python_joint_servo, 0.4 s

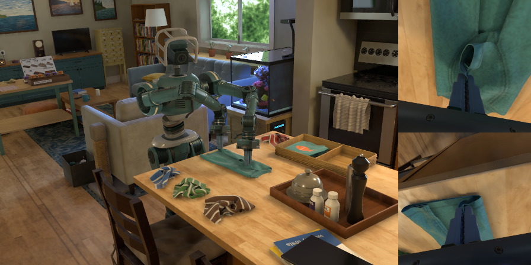R joints 109 -13 -117 104 92 -75 115, 333 50 31, 27 -25 -93, 7 97 -24, 3. L joints 90 8 -104 57 98 -60 47, 611 1 37, 20 -22 -95, 5 97 -22, 3. Torso joints 457. Base. Camera 1931 -1220 843, -77 55 -33, 59 80 -5
right.servo_j([1.895, -0.222, -2.050, 1.808, 1.608, -1.312, 2.001])
right.gripper.move(0.003)
left.servo_j([1.570, 0.142, -1.824, 1.001, 1.705, -1.053, 0.814])
left.gripper.move(0.003)
torso.move(0.457)
base.move(0.000, 0.000, 0.000)

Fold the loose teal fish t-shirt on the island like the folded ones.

right.servo_j([1.894, -0.223, -2.050, 1.806, 1.609, -1.313, 2.000])
left.servo_j([1.569, 0.158, -1.824, 1.016, 1.702, -1.051, 0.813])
left.gripper.move(0.004)
